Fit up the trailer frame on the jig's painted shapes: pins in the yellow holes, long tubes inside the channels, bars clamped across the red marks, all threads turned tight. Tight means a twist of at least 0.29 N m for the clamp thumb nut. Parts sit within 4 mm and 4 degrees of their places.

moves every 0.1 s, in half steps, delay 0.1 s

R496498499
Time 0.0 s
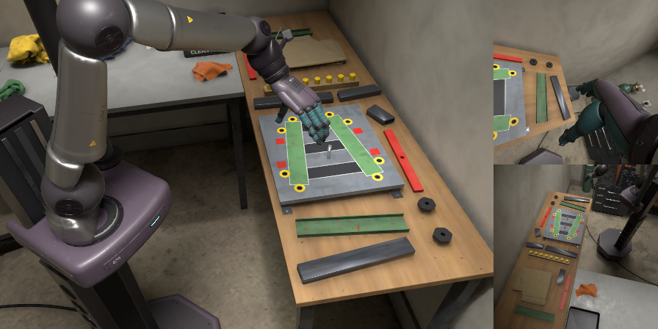C544 R525649434500600500584500446096t515488623i521606624m504606625r487607622l472604602e442561390

hold
R497498500i501500500r500489501l500498501
Ri502500500m501500500r500458494l502476507
Rm502500500r502436467l506446496
Rm502500500r503448447l507438468
Ri501500500r502475456l504461454
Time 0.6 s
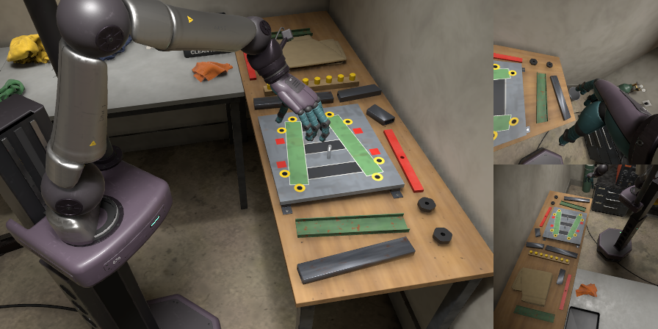C544 R525649434500600500584500446096t515488623i523605624m505606625r488564615l474579609e442561390

Rl502488462
hold
Rr500501495l501500494
Rr500500498l500500498 B500502502
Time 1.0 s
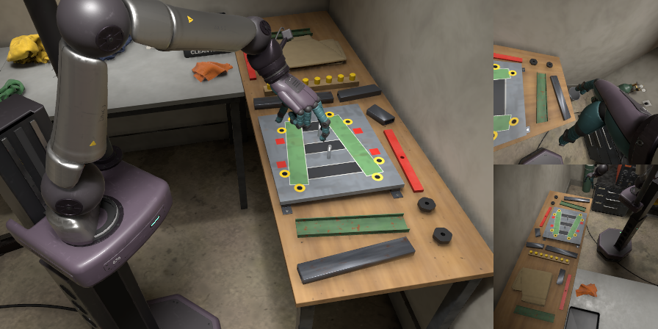C544 R525649434500600500584500446096t515488623i524605624m506606625r490539571l479539562e442561390

Rr500500498 B501507506
Rr500500498 B502515512
Rr500500498 B503523519
B504531526
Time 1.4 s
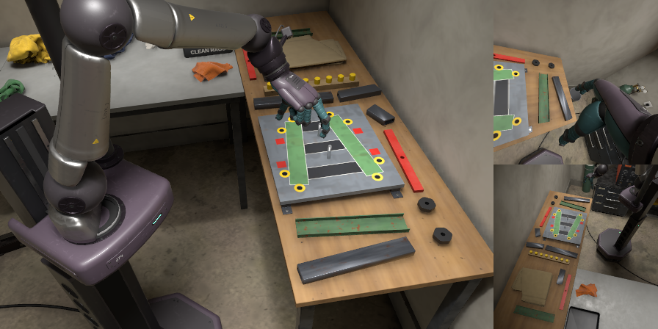C544 R526649438500600500585500447096t515488623i524605624m506606625r490539568l478539560e445561393

R499500502r500501499 B505537531
B505543536
B505549541
B506554545
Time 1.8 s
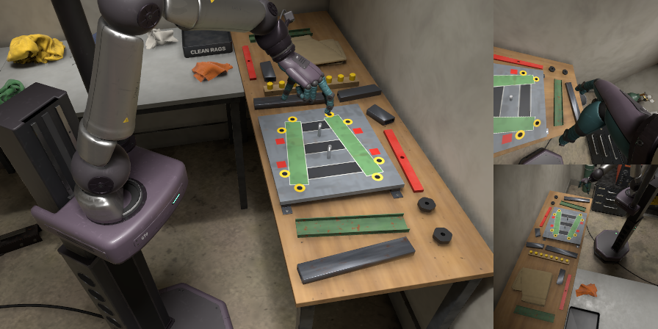C544 R532649462500600500589500455096t515488623i524605624m506606625r490540566l478539560e454561410

B506558549
B506561552
B506564554
B507565555
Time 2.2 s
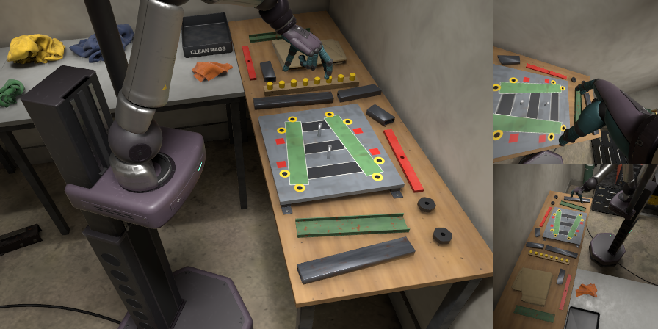C544 R535649501500600500595500468096t515488623i524605624m506606625r490540566l478539560e466561437

B507566556
B506566556
B506565555
B506563553
